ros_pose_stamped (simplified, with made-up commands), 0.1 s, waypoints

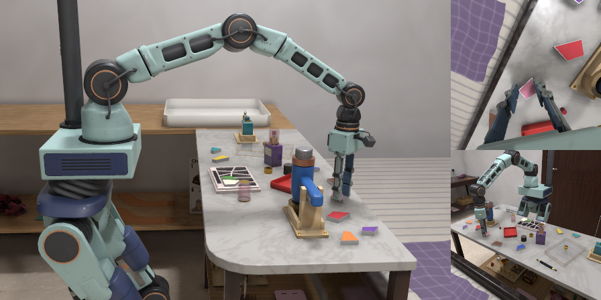R 679 37 33, 0 -1 -100, -72 -69 1, 39. Base. Camera 224 -1266 537, 8 96 -28, 100 -8 2
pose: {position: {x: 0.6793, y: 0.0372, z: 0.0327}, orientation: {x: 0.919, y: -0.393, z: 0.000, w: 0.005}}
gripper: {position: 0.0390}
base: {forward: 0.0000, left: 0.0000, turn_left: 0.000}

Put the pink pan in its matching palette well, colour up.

pose: {position: {x: 0.6334, y: 0.0807, z: 0.0697}, orientation: {x: 0.878, y: -0.479, z: 0.000, w: 0.004}}
gripper: {position: 0.0295}
base: {forward: -0.0006, left: 0.0003, turn_left: 0.000}
